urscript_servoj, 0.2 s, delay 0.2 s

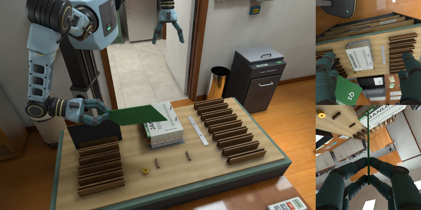R joints -29 128 -80 117 -99 -94 120, 248 -493 260, 91 26 -31, -12 90 42, 0, tips 19 -5 130, 19 6 131, -19 6 130, -19 -6 130. L joints 117 13 -100 95 -64 71 91, 418 -71 372, 5 -22 -97, 97 23 0, 112, tips 19 66 131, 19 -66 131, -19 -66 131, -19 66 131. Torso joints 843. Base. Camera 533 -1002 768, -14 75 -65, 99 17 -2
servoj([-0.5129, 2.2282, -1.4009, 2.0504, -1.7224, -1.6490, 2.0908]) # right
rq_move(255) # right
set_thumb([0.019, -0.005, 0.130]) # right
set_index([0.019, 0.006, 0.131]) # right
set_middle([-0.019, 0.006, 0.130]) # right
set_ring([-0.019, -0.006, 0.130]) # right
servoj([2.0459, 0.2333, -1.7478, 1.6527, -1.1184, 1.2473, 1.5885]) # left
rq_move(0) # left
set_thumb([0.019, 0.066, 0.131]) # left
set_index([0.019, -0.066, 0.131]) # left
set_middle([-0.019, -0.066, 0.131]) # left
set_ring([-0.019, 0.066, 0.131]) # left
set_torso([0.843])
set_base([0.000, 0.000, 0.0000])

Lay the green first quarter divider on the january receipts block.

servoj([-0.4463, 2.1099, -1.2471, 2.2053, -1.6020, -1.6405, 2.1311]) # right
set_thumb([0.019, 0.023, 0.108]) # right
set_index([0.019, -0.035, 0.094]) # right
set_middle([-0.019, -0.034, 0.093]) # right
set_ring([-0.019, 0.034, 0.094]) # right
servoj([2.0440, 0.2330, -1.7495, 1.6541, -1.1205, 1.2446, 1.5895]) # left
set_torso([0.845])
set_base([0.000, 0.000, 0.0003])
